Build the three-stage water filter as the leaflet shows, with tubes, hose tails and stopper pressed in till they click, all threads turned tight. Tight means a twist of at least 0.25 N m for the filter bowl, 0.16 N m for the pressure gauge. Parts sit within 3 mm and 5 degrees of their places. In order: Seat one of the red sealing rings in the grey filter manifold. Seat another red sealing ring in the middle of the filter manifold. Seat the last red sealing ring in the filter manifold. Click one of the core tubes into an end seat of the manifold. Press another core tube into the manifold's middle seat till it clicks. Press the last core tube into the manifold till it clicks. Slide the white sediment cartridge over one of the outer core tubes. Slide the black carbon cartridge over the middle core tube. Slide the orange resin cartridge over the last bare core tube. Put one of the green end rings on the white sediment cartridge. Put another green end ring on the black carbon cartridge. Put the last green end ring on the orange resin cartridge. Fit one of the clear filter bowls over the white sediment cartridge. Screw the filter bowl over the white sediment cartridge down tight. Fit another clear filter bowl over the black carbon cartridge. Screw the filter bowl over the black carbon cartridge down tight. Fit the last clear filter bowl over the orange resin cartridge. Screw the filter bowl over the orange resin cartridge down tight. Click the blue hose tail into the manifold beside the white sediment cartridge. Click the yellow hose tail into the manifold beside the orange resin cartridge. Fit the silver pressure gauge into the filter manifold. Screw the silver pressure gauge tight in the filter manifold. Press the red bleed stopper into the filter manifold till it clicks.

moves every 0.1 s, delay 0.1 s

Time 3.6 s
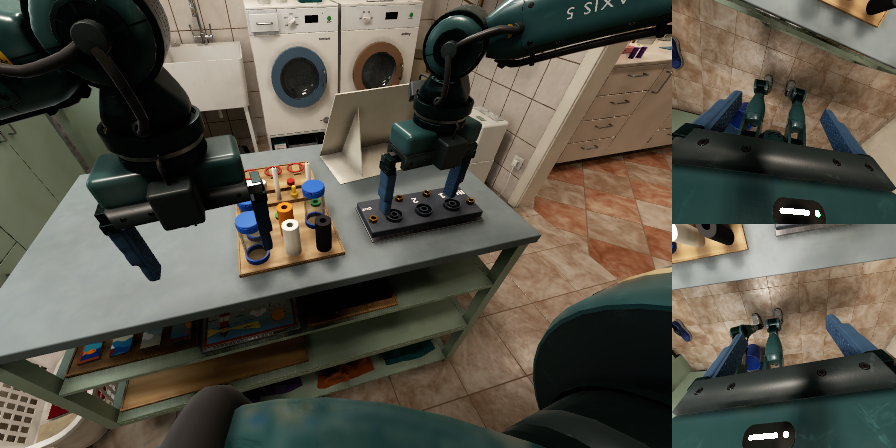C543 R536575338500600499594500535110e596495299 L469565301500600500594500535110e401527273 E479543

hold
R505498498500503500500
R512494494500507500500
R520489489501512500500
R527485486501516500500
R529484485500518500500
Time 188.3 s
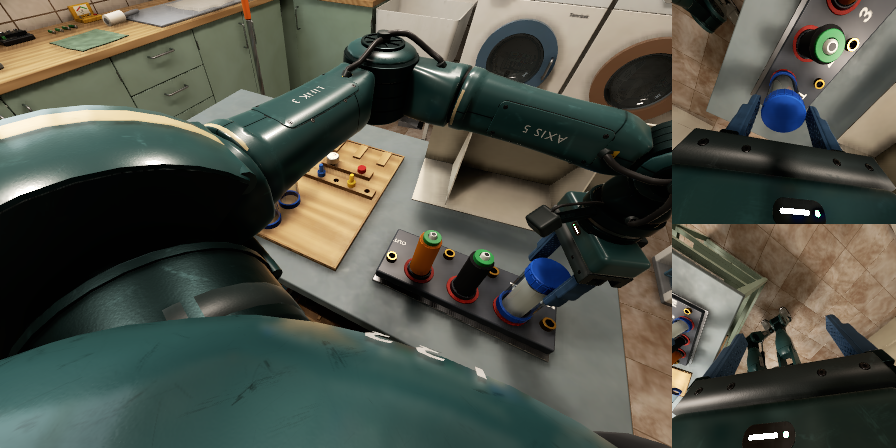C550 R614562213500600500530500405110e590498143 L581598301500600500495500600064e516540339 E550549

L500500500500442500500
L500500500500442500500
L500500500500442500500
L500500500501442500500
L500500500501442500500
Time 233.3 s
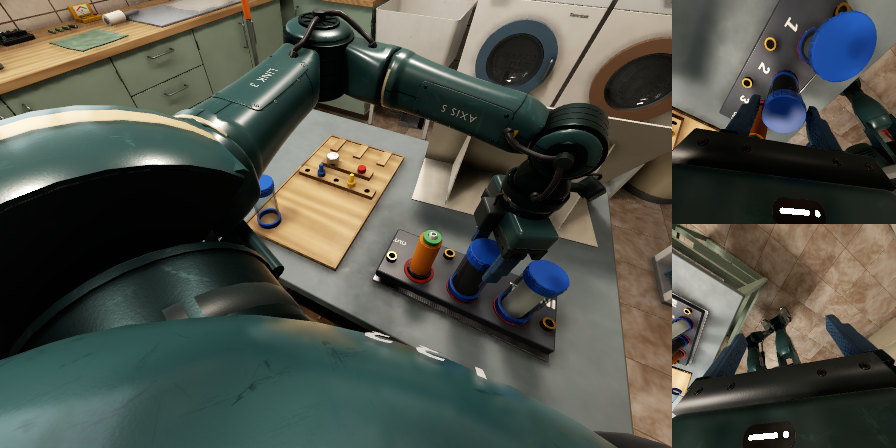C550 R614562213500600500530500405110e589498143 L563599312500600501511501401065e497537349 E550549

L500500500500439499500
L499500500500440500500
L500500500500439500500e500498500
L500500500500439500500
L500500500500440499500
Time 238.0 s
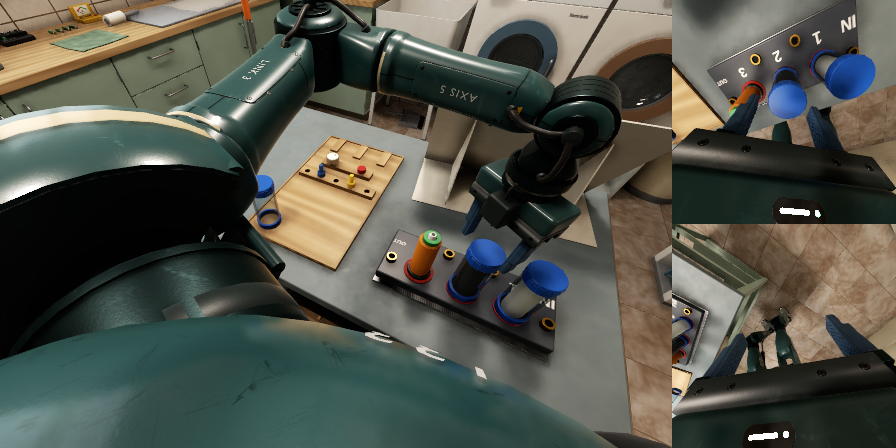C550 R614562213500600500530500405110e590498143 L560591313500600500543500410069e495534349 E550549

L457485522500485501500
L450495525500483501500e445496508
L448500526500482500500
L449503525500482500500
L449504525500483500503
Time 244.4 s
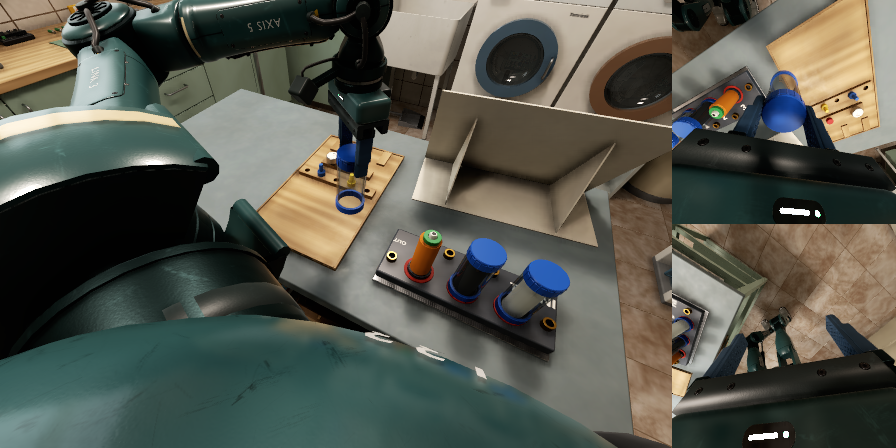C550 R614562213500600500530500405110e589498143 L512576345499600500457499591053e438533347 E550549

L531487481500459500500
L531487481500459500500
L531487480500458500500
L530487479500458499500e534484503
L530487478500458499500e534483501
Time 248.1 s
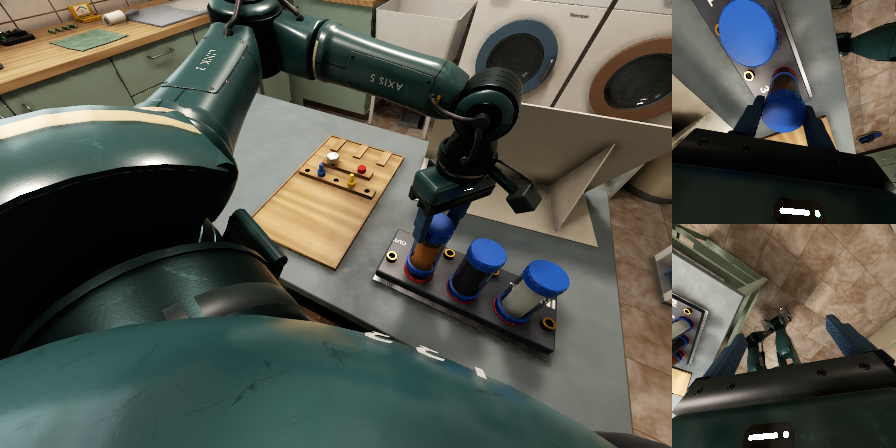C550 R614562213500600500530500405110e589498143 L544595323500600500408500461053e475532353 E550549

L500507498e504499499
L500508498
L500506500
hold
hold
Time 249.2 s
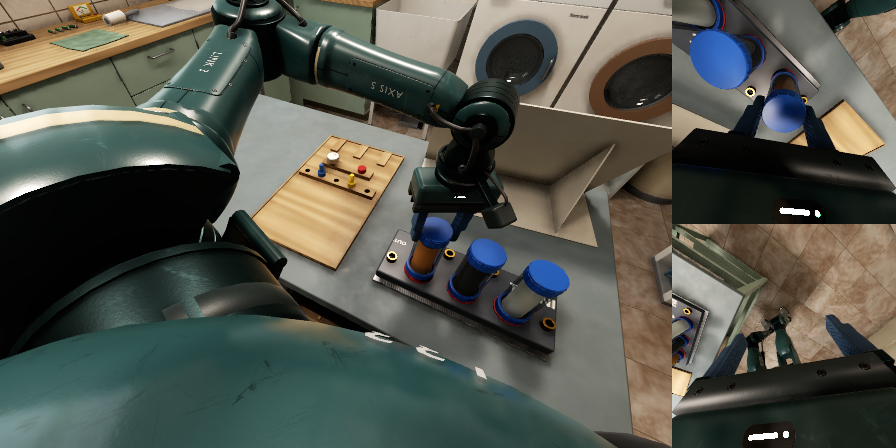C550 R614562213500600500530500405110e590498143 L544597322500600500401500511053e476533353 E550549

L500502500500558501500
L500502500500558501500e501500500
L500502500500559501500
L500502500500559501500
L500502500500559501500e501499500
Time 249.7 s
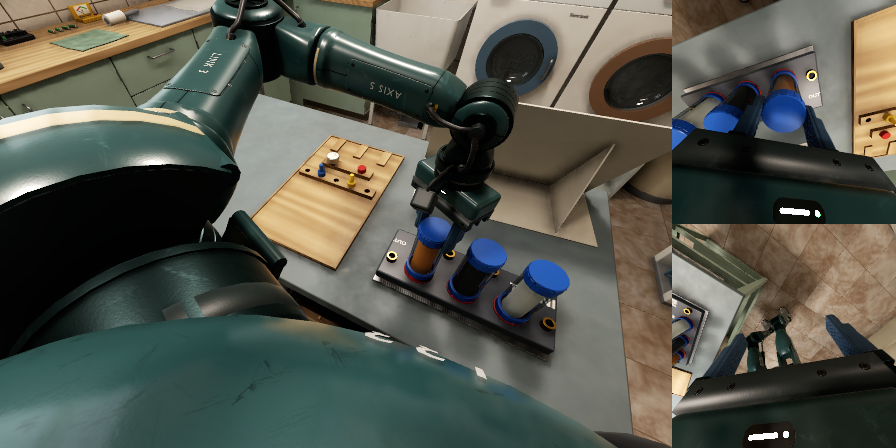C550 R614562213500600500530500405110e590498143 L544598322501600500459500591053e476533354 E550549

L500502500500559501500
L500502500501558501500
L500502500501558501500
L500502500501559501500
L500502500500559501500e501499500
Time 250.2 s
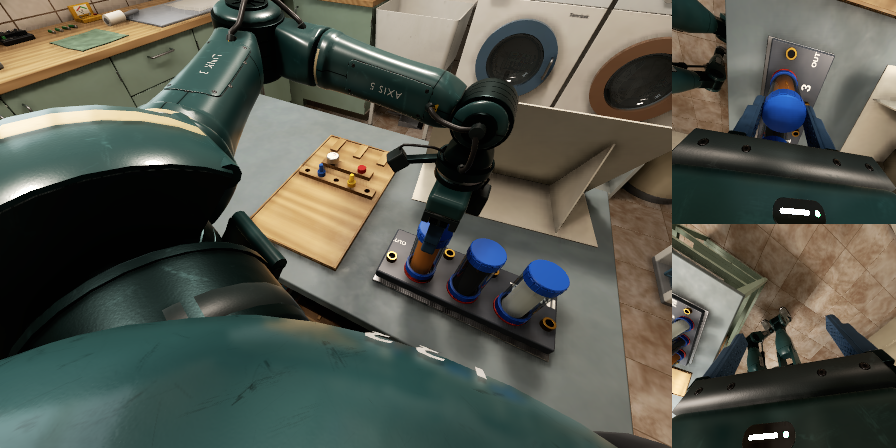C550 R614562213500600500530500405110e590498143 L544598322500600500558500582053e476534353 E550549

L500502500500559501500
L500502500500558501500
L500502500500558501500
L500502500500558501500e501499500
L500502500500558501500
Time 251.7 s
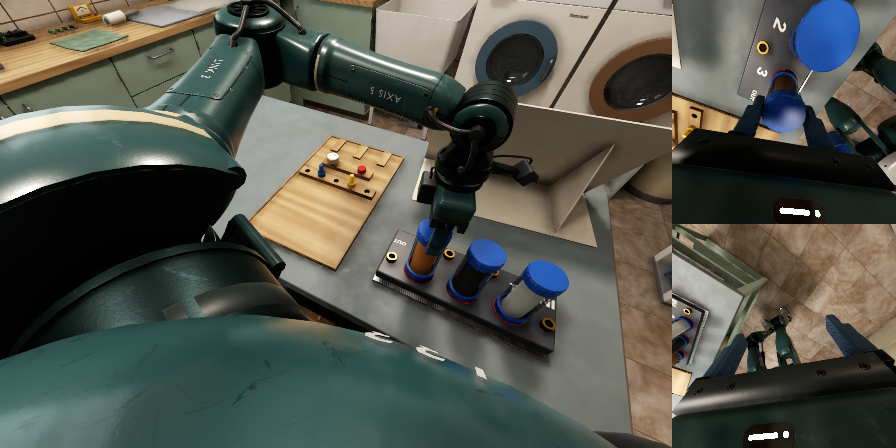C550 R614562213500600500530500405110e590498143 L544598322500600500472500404053e476535354 E550549

L500500500500500500500
hold
hold
hold
L500500500500500500511
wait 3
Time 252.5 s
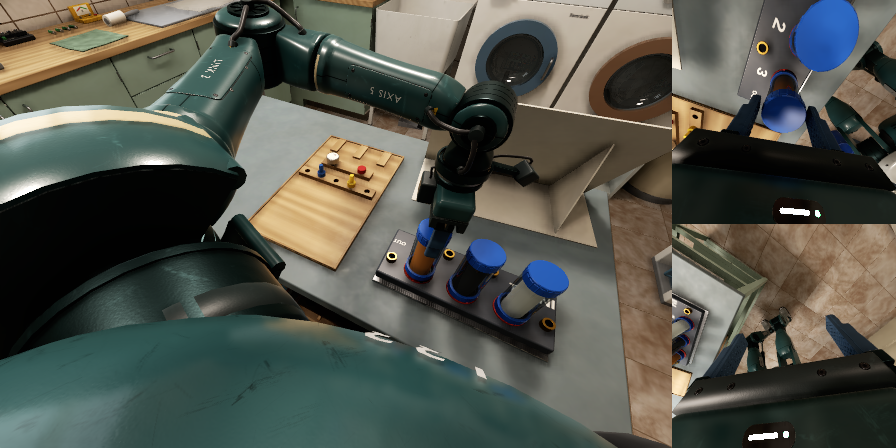C550 R614562213500600500530500405110e590498143 L544598322500600500471500404064e476535354 E550549

L500500500500498500500
L500500500501481500500
L500501500501459500500
L500501500500446500500
L500500500500442500500e500497500
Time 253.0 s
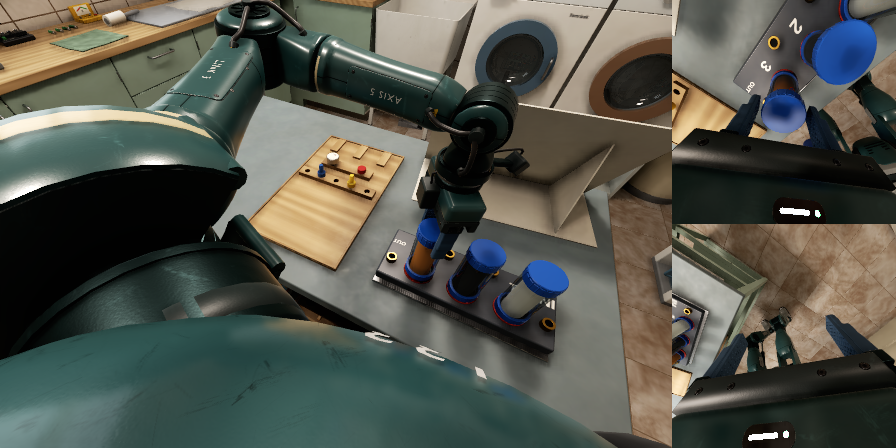C550 R614562213500600500530500405110e590498143 L544599322500600500519500402064e476536354 E550549

L500500500500442500500
L500500500500442500500
L500500500500442500500
L500500501501442500500
L500500500501442499500e499497500
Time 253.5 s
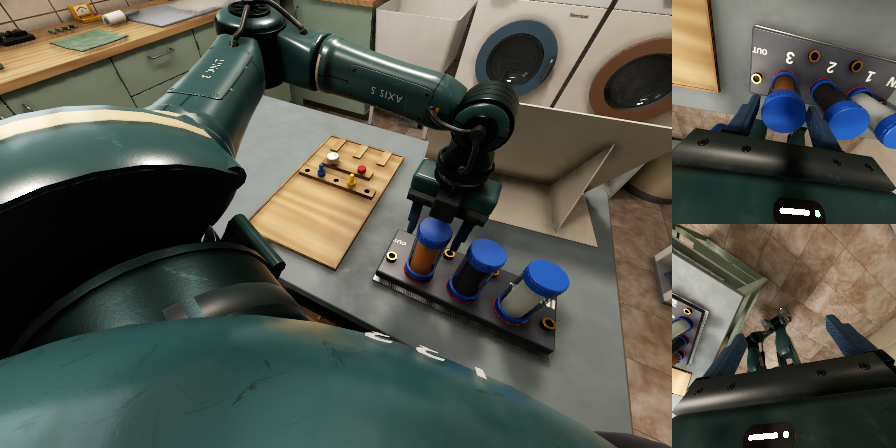C550 R614562213500600500530500405110e590498143 L544598322499600500595501468064e476535354 E550549

L500500500501442499500
L500500500500442500500
L500500500500442500500
L500500500500442499500
L500500500501442499500e500499500
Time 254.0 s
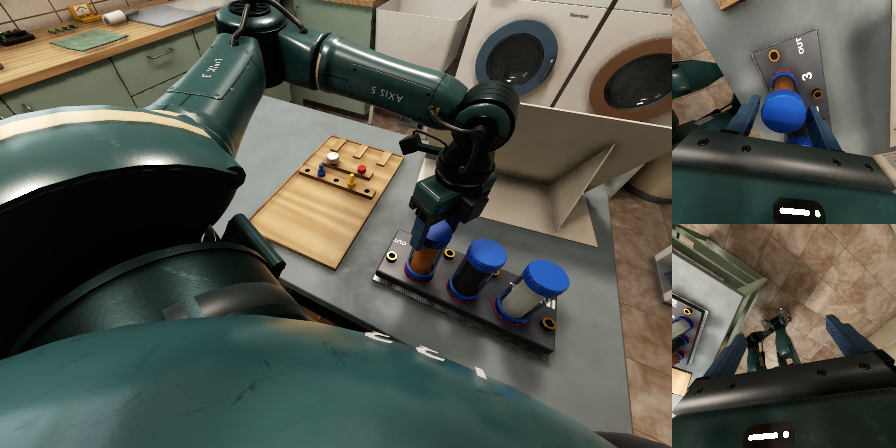C550 R614562213500600500530500405110e589498143 L544598322500600500575500566064e476535354 E550549

L500500500500442500500
L500500500500442500500
L500501500500442500500e499497500
L500500500501442500500
L500499500501442500500
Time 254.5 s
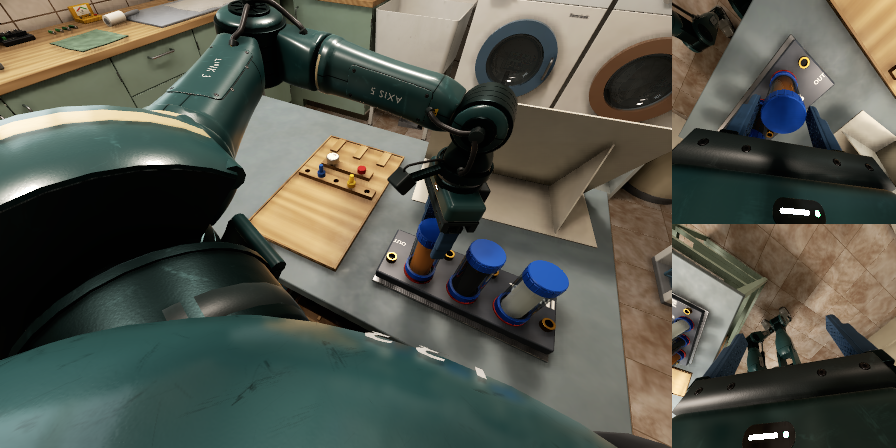C550 R614562213500600500530500405110e590497143 L544598322499600500491500600064e476535354 E550549

L500499500501442499500
L500500500500442499500
L500500500500442499500e499498500
L500500500500442500500
L500500500500442500500
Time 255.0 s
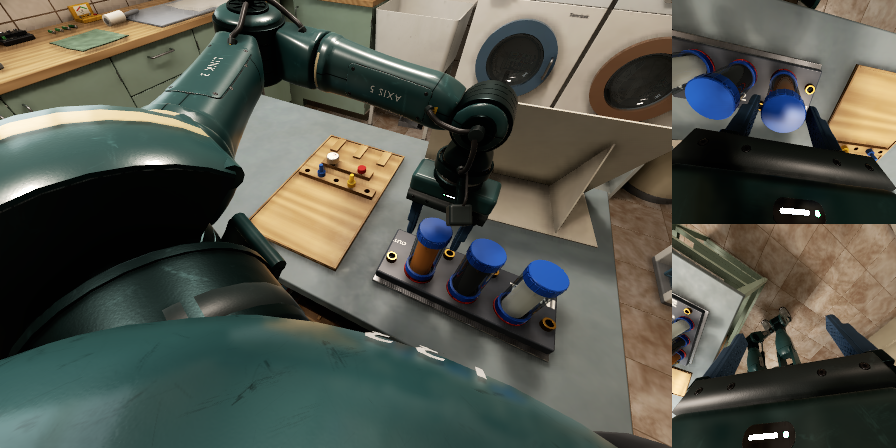C550 R614562213500600500530500405110e590498143 L544598322500600500405500532064e476534354 E550549

L500501500500442500500
L500500500501442500500e501499500
L500500500501442500500
L501500500500444500484
L500500500500461500500
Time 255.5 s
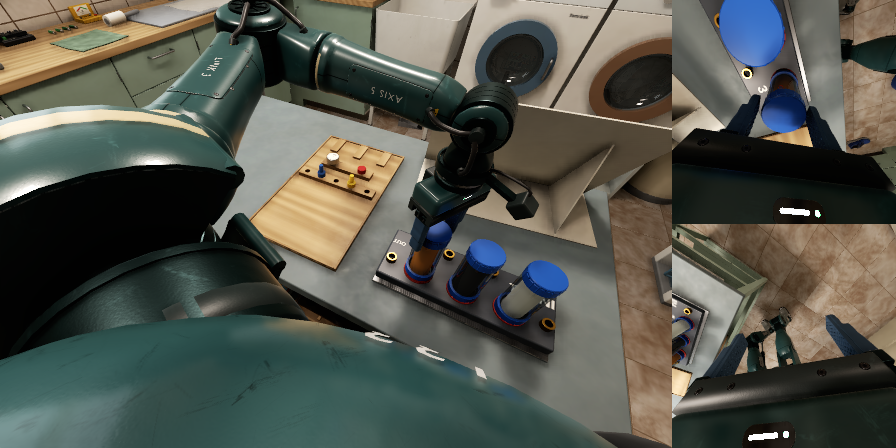C550 R614563213500600500530500405110e590498143 L544599322500600501418500443064e476535354 E550549

L500500500500483500500
hold
L500500500500501500500
L500500500500520500500e499495500
L500500500500543500500
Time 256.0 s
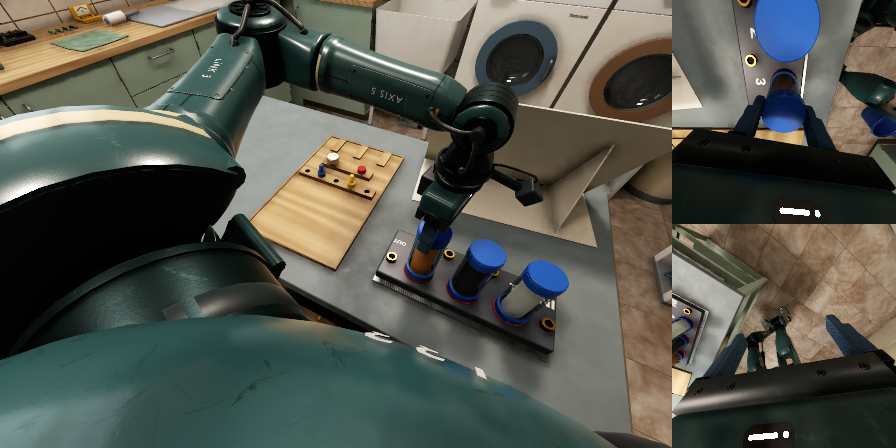C550 R614562213500600500530500405110e590498143 L544598322499600500427500431054e476534353 E550549

L500500500500557500500
L500500500499561500500
L500500500499561500500
L500500500500561501500e501499500
L500500500500561501500
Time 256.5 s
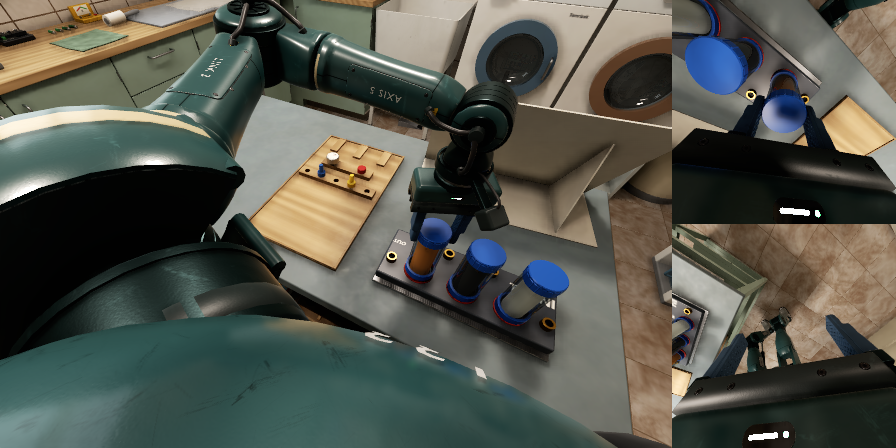C550 R614562213500600500530500405110e590498143 L544598322500600500405500530054e476535354 E550549

L500500500500561501500
L500500500500562501500
L500500500500561501500e501499500
L500500500500561501500
L499500500500561501500
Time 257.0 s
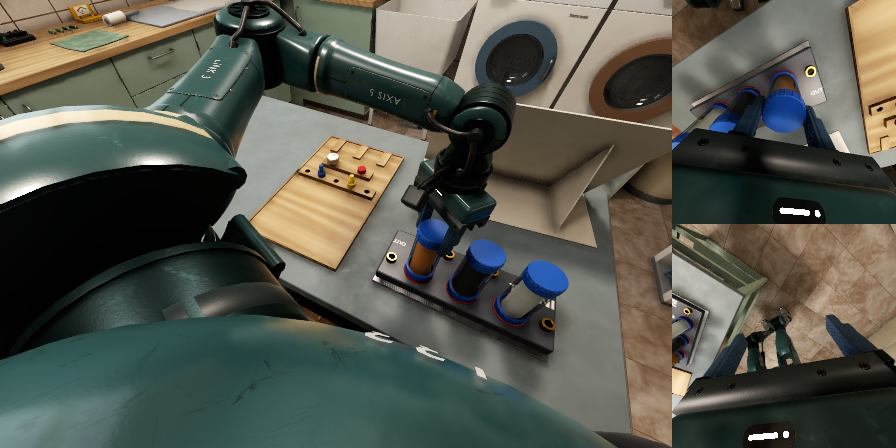C550 R614563213500600500530500405110e590498143 L544599322501600500473500596054e476536354 E550549

L499500500500561501500
L500500500500561501500e501499500
L500500500500562501500
L500500500500561501500
L500500501500561501500e500497500
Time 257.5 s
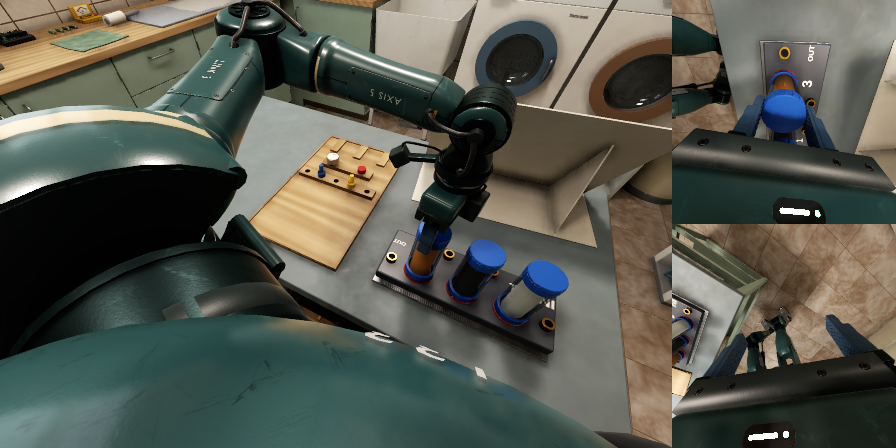C550 R614563213500600500530500405110e590498143 L544599322500600500574500568054e476536354 E550549

L500500501500561501500
L500500501500561501500
L500501501500561501500
L500501501500561501500
L500501501500561501500e501498500
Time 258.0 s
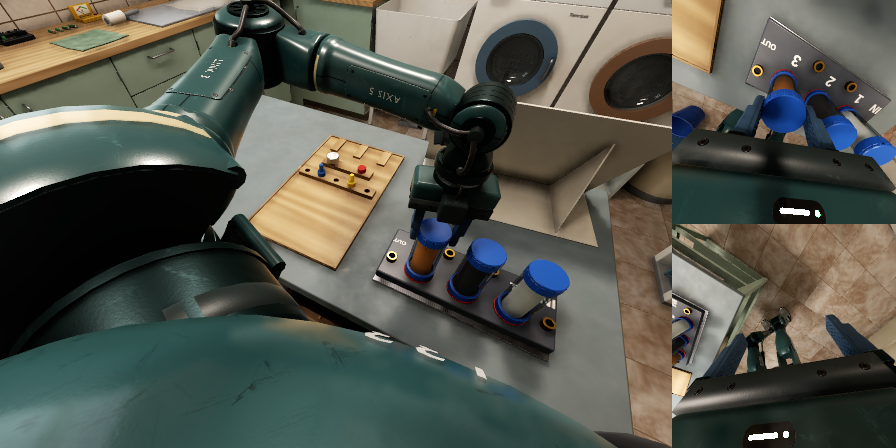C550 R614562213500600500530500405110e590498143 L544598322501600500589499455054e476536354 E550549

L500501501500561501500
L500501501500562501500
L500501501501561501500
L500501501501559501500
L500501500501542501500e502498500
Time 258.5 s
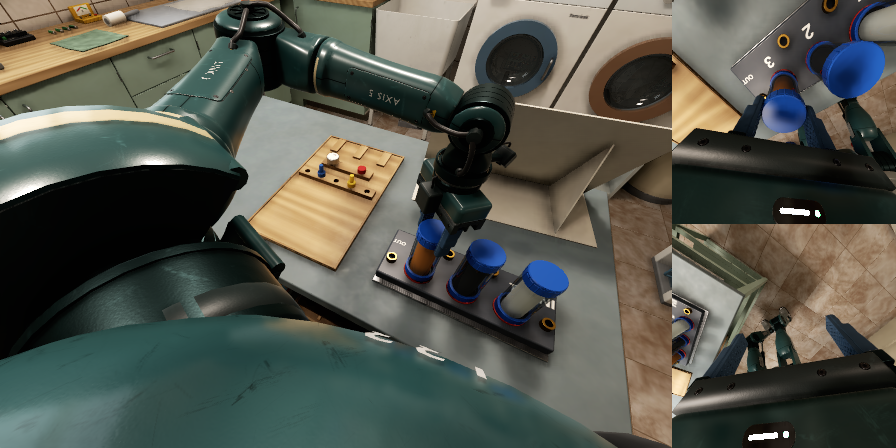C550 R614562213500600500530500405110e590498143 L544599322500600499502499400054e475536354 E550549

hold
L500500500501504501500
hold
hold
L500500500501500500511
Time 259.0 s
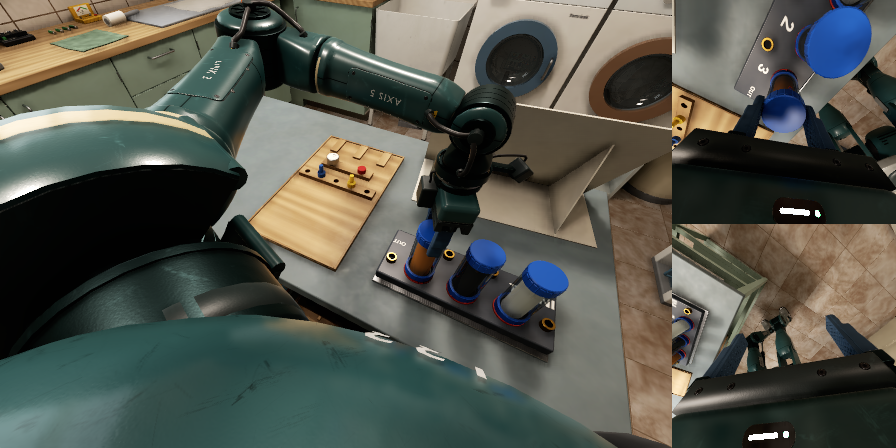C550 R614563213500600500530500405110e590498143 L544599322500600500485500401054e476536354 E550549

hold
hold
hold
L500500500500498500500
L500500500500482500500
L500500500500460500500
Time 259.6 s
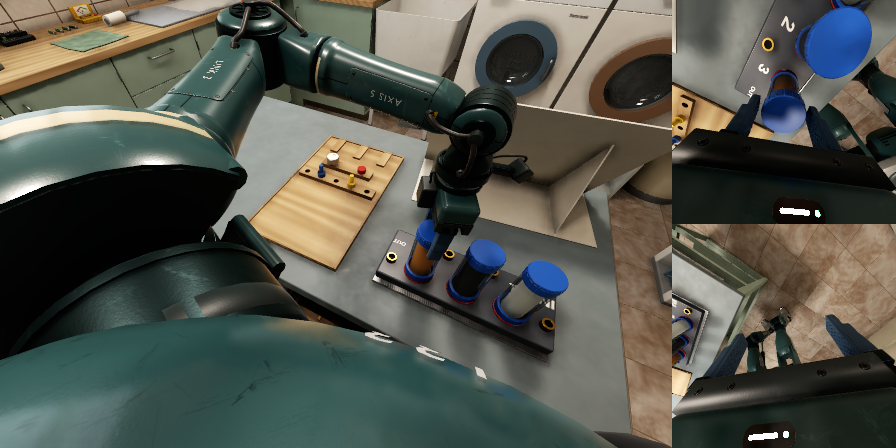C550 R614563213500600500530500405110e590498143 L544599322500600500486500401065e476536354 E550549

L500500500500447500500
L500500500500444499500e501498499
L500500500500443499500
L500500500500443500500
L500500500500443500500
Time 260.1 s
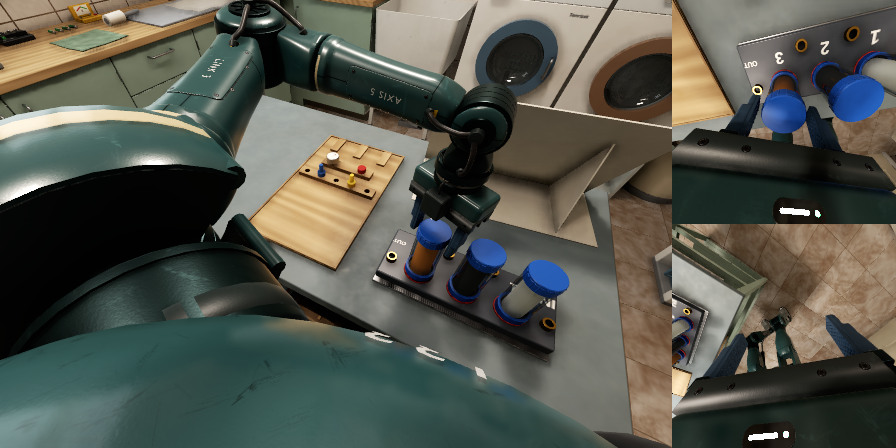C550 R614562213500600500530500405110e590498143 L544599322500600500574500433065e476535354 E550549

L500500500501444500500e501498500
L500500500501444500500
L500500500500444499500
L500501500500443499500
L500500501500443500500e500499500
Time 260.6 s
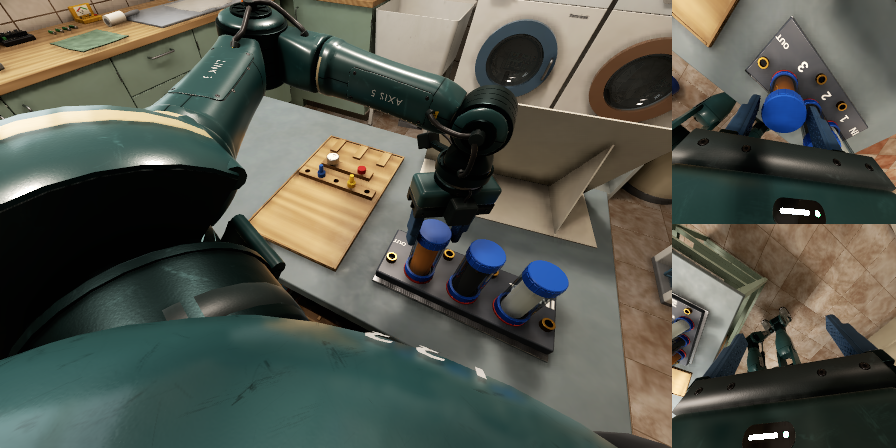C550 R614563213500600500530500405110e590498143 L544599322500600500596500528065e476536354 E550549

L500500500500443500500
L500500500501443499500
L500500500501443499500e499498500
L500500500500444500500
L500500500500444500500
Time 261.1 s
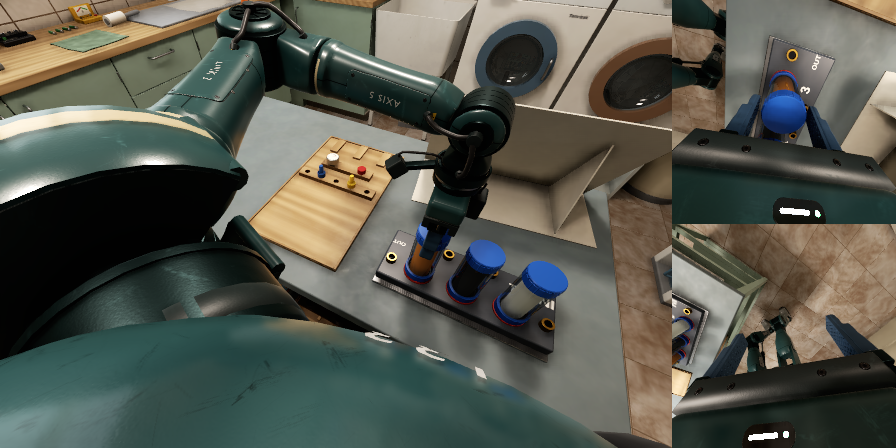C550 R614563213500600500530500405110e590498143 L544599322500600501526499597065e476535354 E550549

L500500500500443500500
L500500500500443499500e499499500
L500500500500443499500
L500500500501444500500
L500500500500444500500
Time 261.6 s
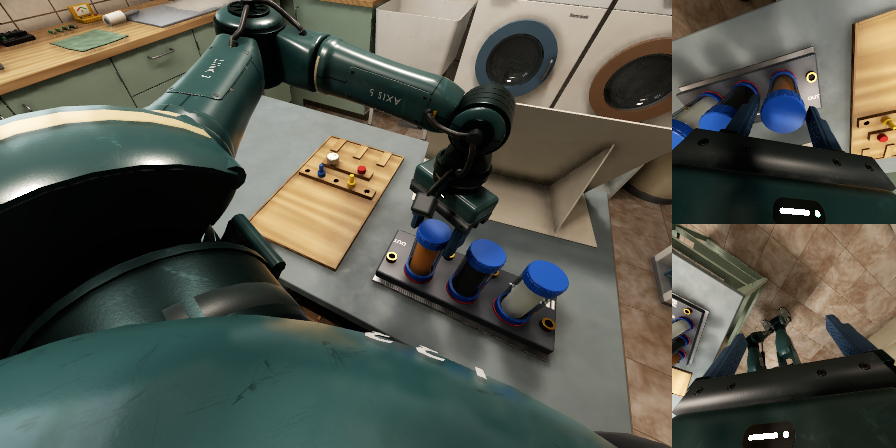C550 R614562213500600500530500405110e590498143 L544599322500600500439500579065e476535354 E550549

L501500500500443500500e501498500
L500500500500443500500
L500500500501444500500
L500500500501444500500
L500500500500443499500e501497499
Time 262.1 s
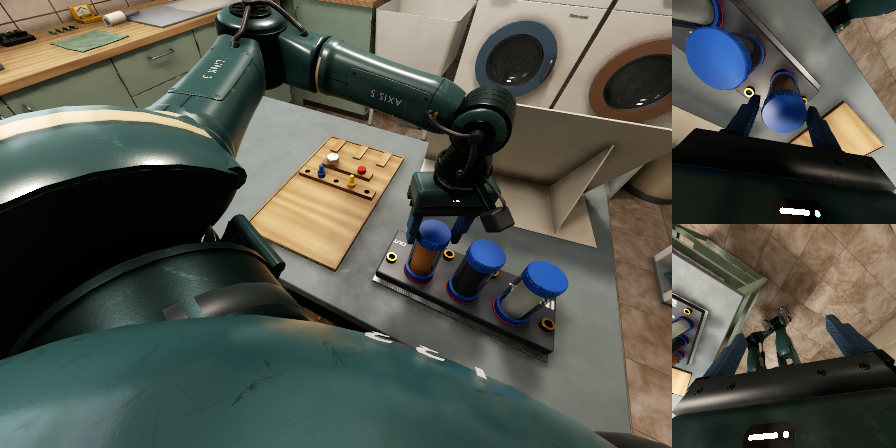C550 R614563213500600500530500405110e590498143 L544599322500600501402500479065e476536354 E550549

L500500500500444499484
L500499500500462500500
L500500500500484500500
hold
L500500500500502500500
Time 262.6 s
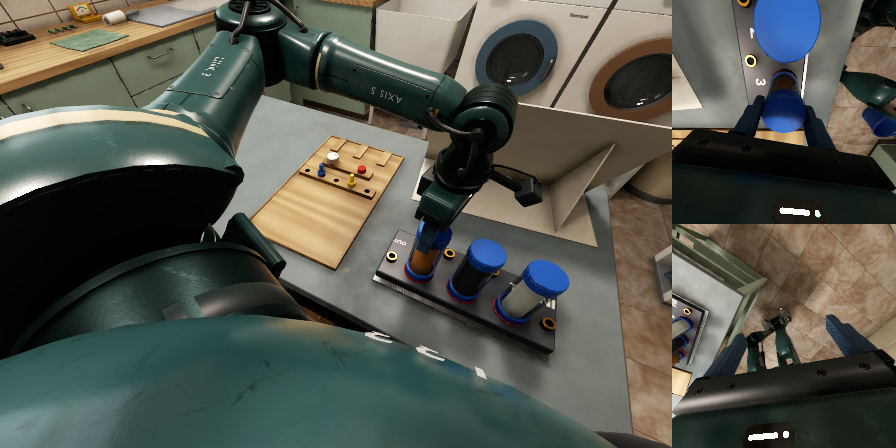C550 R614562213500600500530500405110e590498143 L544599322500600500435500424053e476534354 E550549

L500500500500520500500
L500500500500543500500
L500500500500557500500
L500500500500561501500e501499500
L500501500500561501500
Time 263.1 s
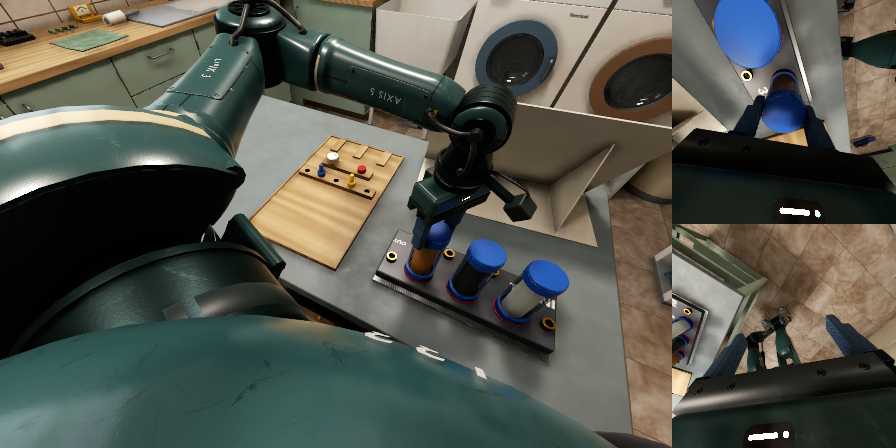C550 R614562213500600500530500405110e590498143 L544599322500600500406500465053e476535354 E550549

L500501500500561501500
L500501500500561501500e501500500
L500501500500561501500
L500501500500561501500
L500501500500561501500
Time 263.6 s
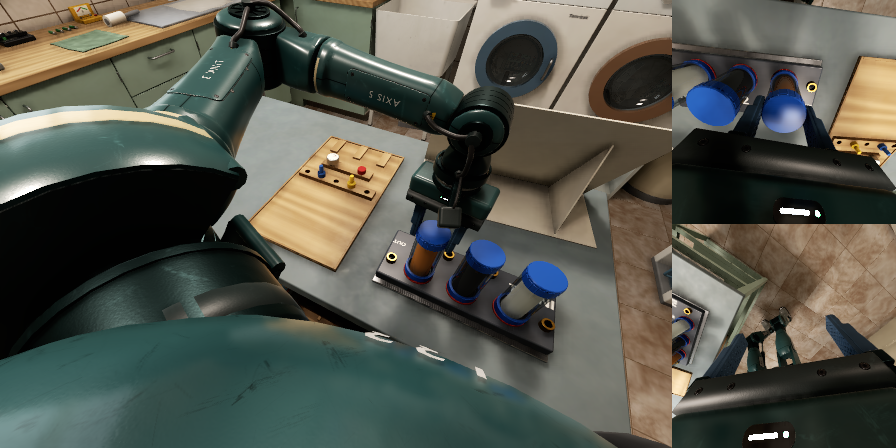C550 R614563213500600500530500405110e590498143 L544600322501600500434501576053e476536354 E550549

L499501500500561501500e502497499
L499501500501561501500
L500501500501562501500
L500501500501561501500
L500501500501561501500
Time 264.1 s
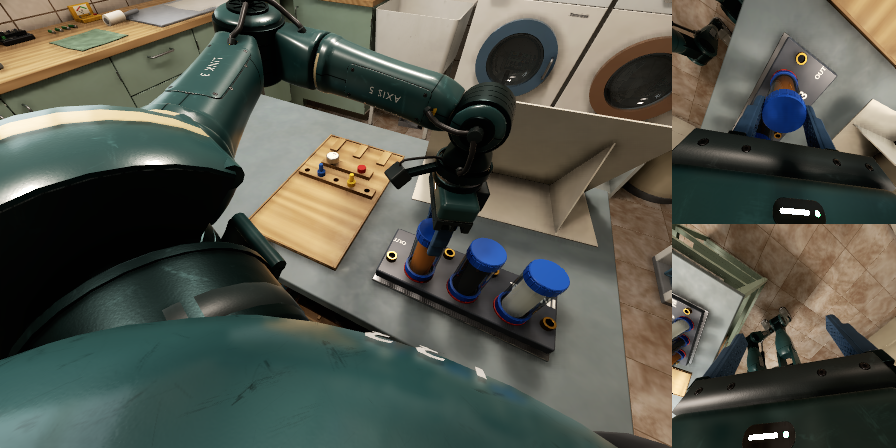C550 R614562213500600500531500405110e589498143 L544599322500600500538500593053e476535354 E550549

L500501501500561501500e501497500
L500501501500561500500
L500501501500561501500
L500501501500561501500
L500501501500561501500
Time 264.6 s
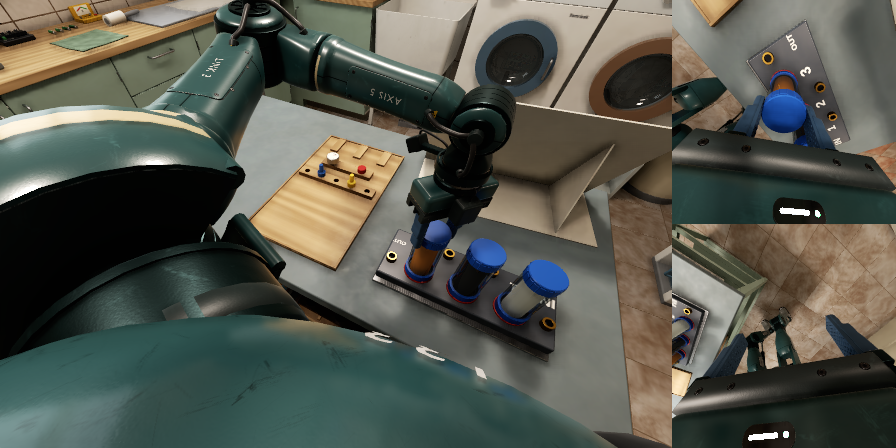C549 R614562213500600500530500405110e590498143 L544599322500600500598500519053e476535354 E550549

L500501501500561501500e501500500
L500501501500561501500
L500501501500561501500
L500501501500561502500
L500501501500561501500e503496499
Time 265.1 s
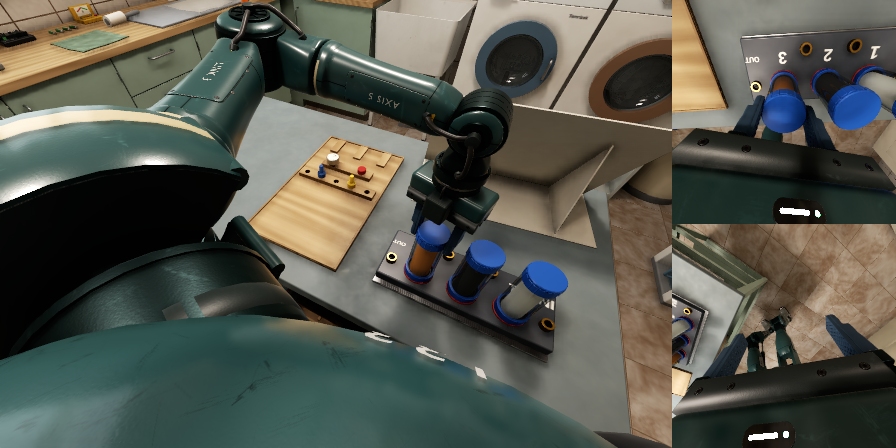C549 R614563213500600500530500405110e590498143 L544600322501600500562500421053e476537354 E550549

L500501501501559501500
L500501500501541501500
L500501500501518501500
hold
hold
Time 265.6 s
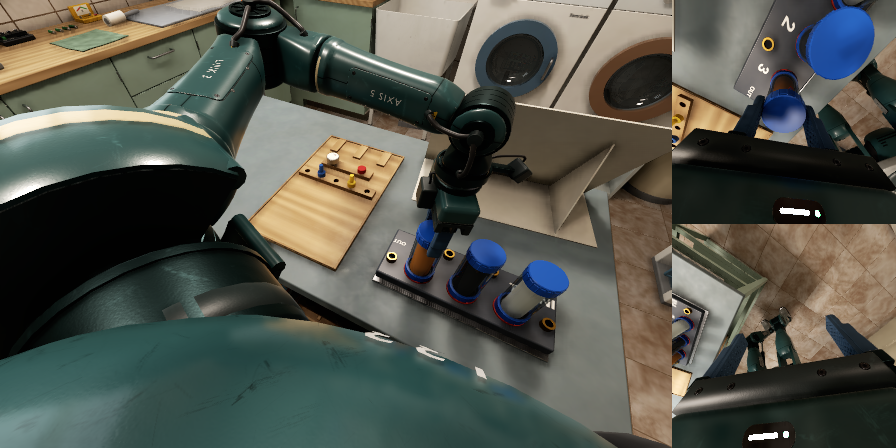C550 R614562213500600500530500405110e590498143 L544600322500600500486500401053e476535354 E550549

L500501500501500500511
hold
L501500500
L500499500500500500500
L500499500500498500500
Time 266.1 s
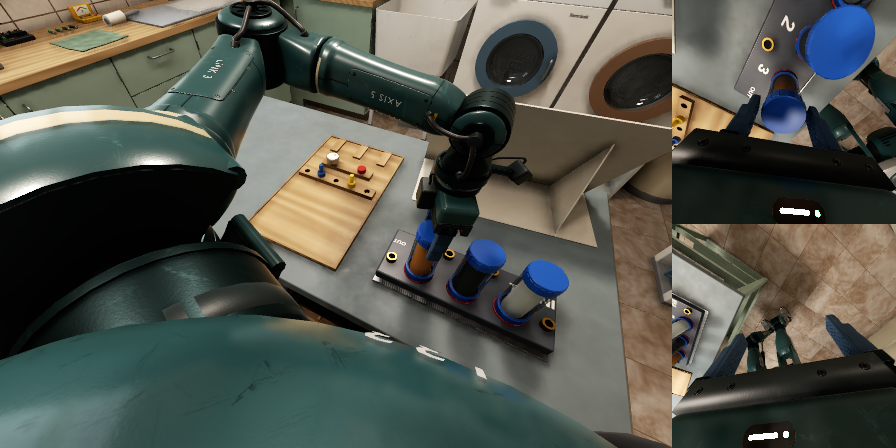C550 R614562213500600500530500405110e590498143 L544600322499600501485501401064e476535354 E550549

L500500500500481500500
L501500500500458499500
L500500500500444499500
L500500500500441500500
L500500500500440500500e500497500
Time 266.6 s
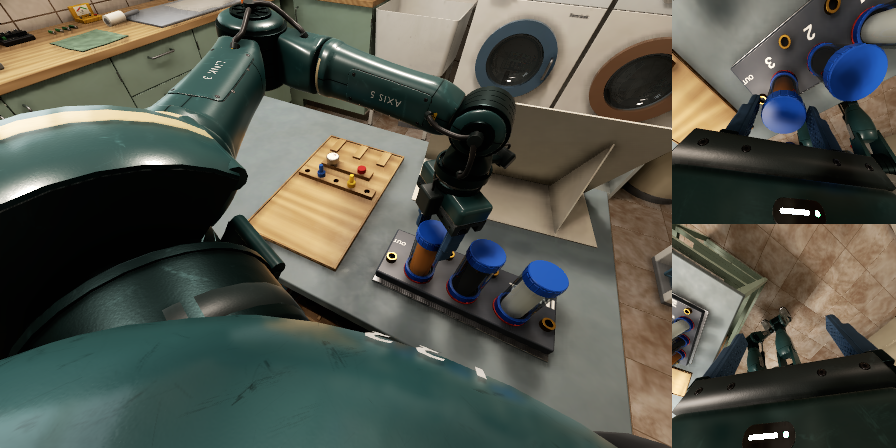C550 R614562213500600500530500405110e590498143 L544600322500600500534500406064e476536354 E550549

L500500500500440500500
L500500500500440500500
L500500500500440500500
L500500500501440499500
L500500500501440499500e499498500
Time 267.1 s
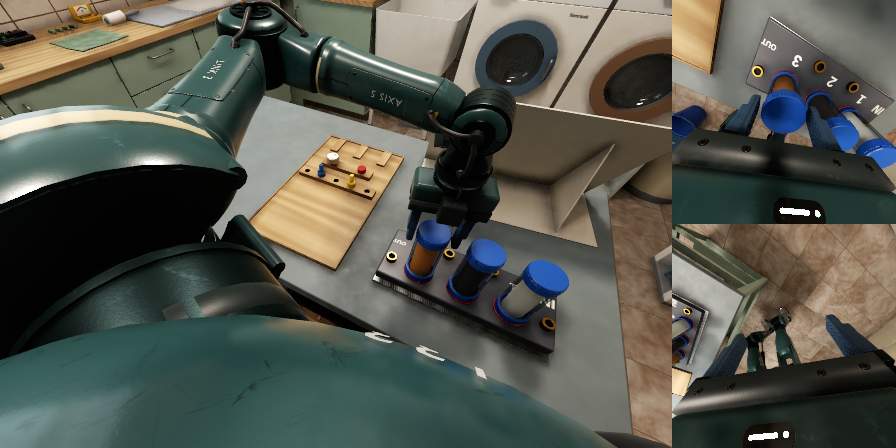C550 R614562213500600500530500405110e590498143 L544600322500600500600500497064e476536354 E550549

L500500500500441500500
L500500500500441500500
L500500500500441500500
L500500500501442499485e500498500
L500500500501459499500
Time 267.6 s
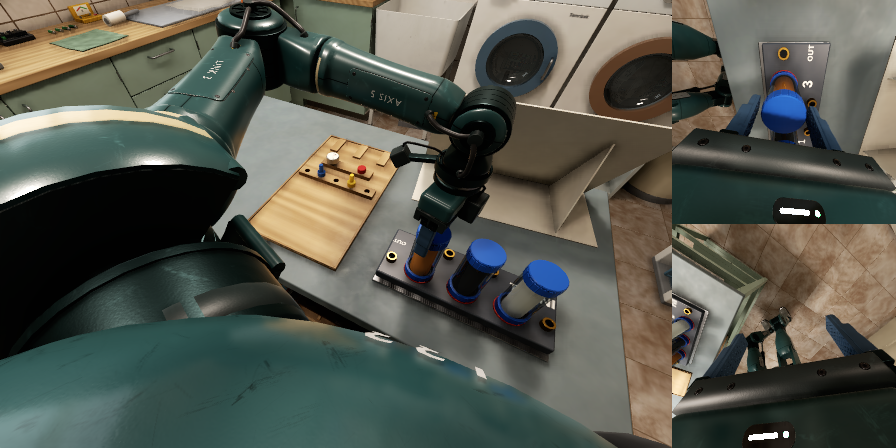C550 R614562213500600500530500405110e590498143 L544599322500600500551500586064e476536354 E550549

L500500500500482500500
hold
L500500500500502500500
L500500500500518500495
L500500500500539500500
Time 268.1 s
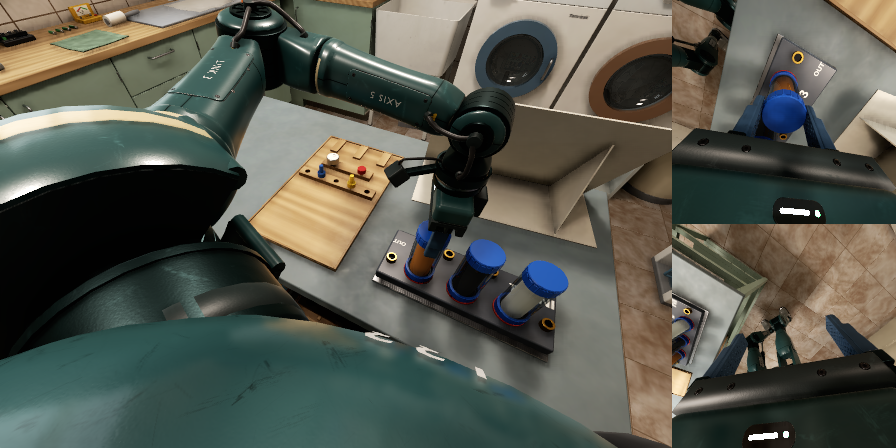C550 R614563213500600500530500405110e590498143 L544600322500600501528500596054e476536354 E550549

L500501500499552500500
L500501500499556501500e500498500
L500501500499555501500
L500501500500556501500
L500501500500555501500
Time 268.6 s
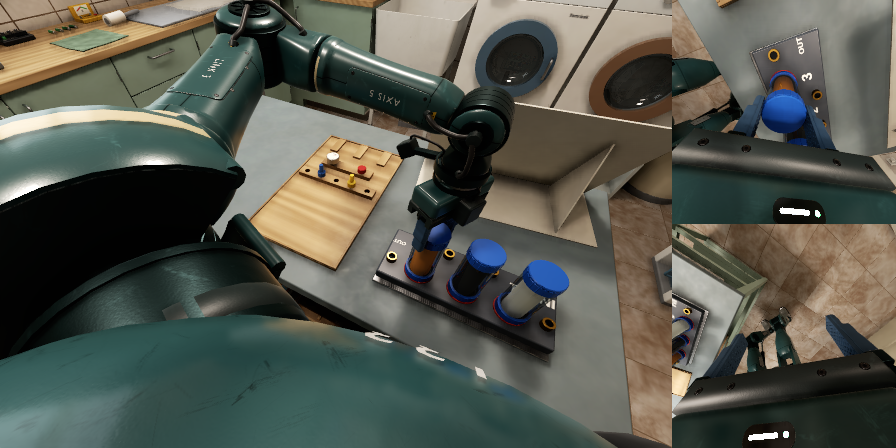C550 R614562213500600500530500405110e590498143 L544599322501600500591499542054e476535354 E550549

L500501500500556501500
L500501500500555502500e502497500
L500501500500554502500
L500501500500543502500
L500500500500529502500
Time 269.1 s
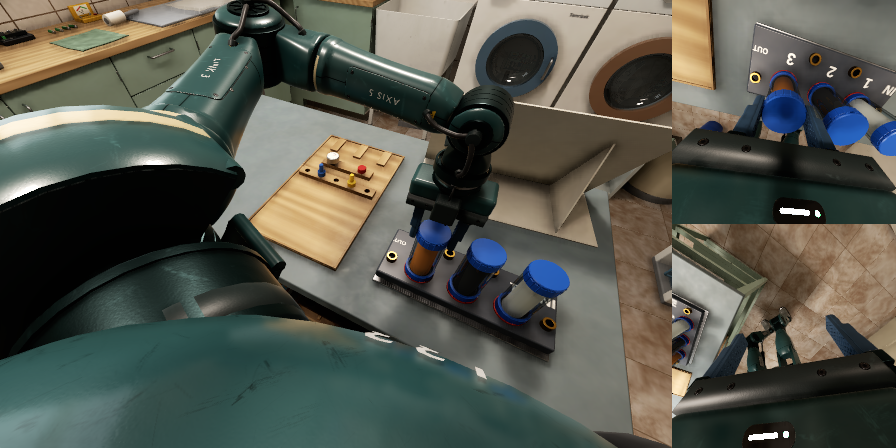C550 R614562213500600500530500405110e590498143 L544599322501600500580499440054e476535354 E550549

L500500500501519501500
L500500500501517501500
L500500500501517501500
L500500500501517501500
L500500500500513500500
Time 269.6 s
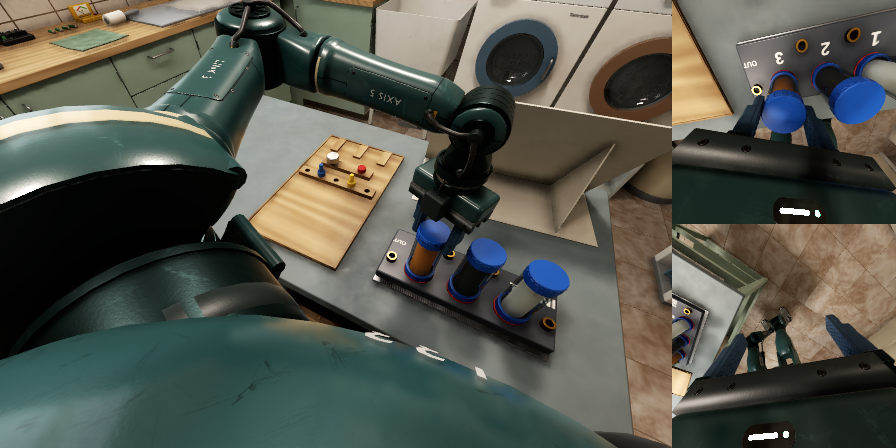C550 R614562213500600500530500405110e589498143 L544599322500600500555500417054e476536354 E550549

hold
hold
L500500500501504500500
L500500500501506500500
L500500500500505501500
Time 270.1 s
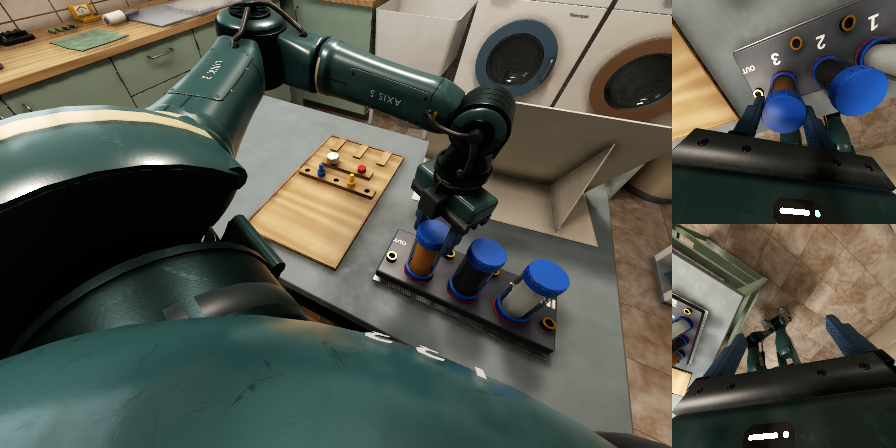C550 R614562213500600500530500405110e589498143 L544599322500600500546500411053e476536354 E550549

L500500500500503501500
hold
hold
L500500500500502500515
hold
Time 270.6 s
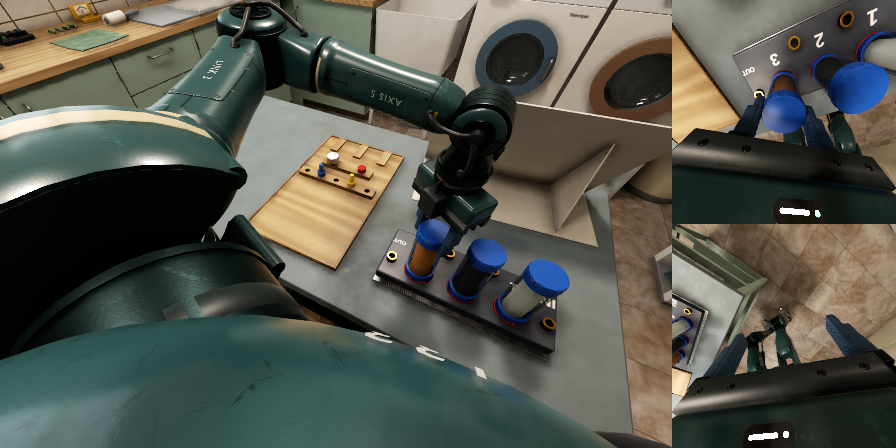C550 R614562213500600500530500405110e589498143 L544599322500600500544500410058e476536354 E550549

hold
hold
hold
hold
L500492500
L500482501500499500500
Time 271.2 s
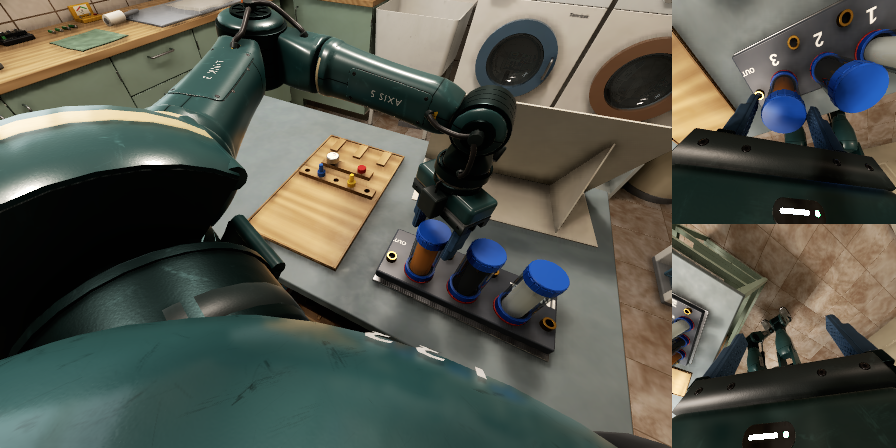C550 R614562213500600500530500405110e590498143 L544599322500600500543500410068e476536354 E550549

L498471506500497500500
L496468514500494501495e491483499
L492479529499489502500
L489494542498484502496
L485506547498481502500
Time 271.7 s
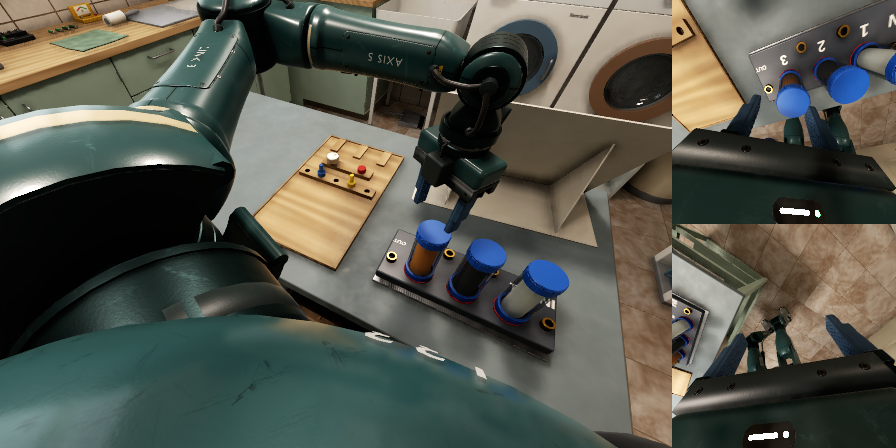C549 R614562213500600500530500405110e590498143 L542587331498600499553500415059e469531354 E550549

L481511546498481503496
L477513543498481503500
L476513541498481502496
L474513540499481501500
L473512539499481502497
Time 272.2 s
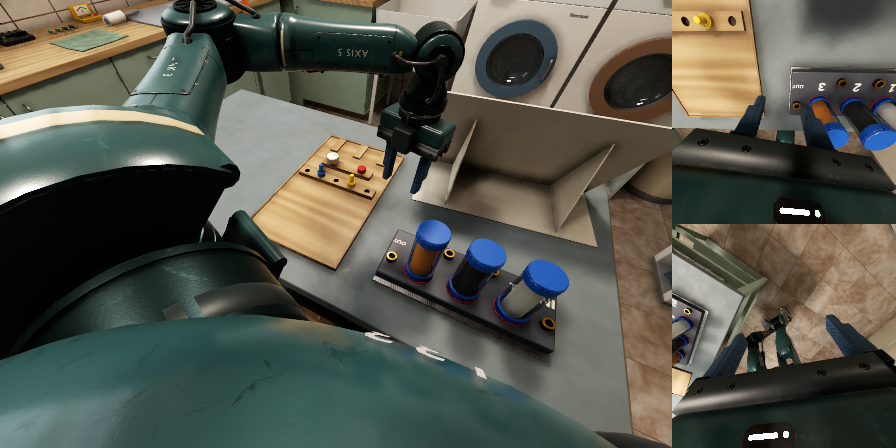C550 R614562213500600500530500405110e590498143 L531593354495600494579500439051e457535353 E550549

L471512538498481502500e480503496
L471512537497481501496e482501496
L470512537498481501500
L470513536498481501496
L469513537498481501500
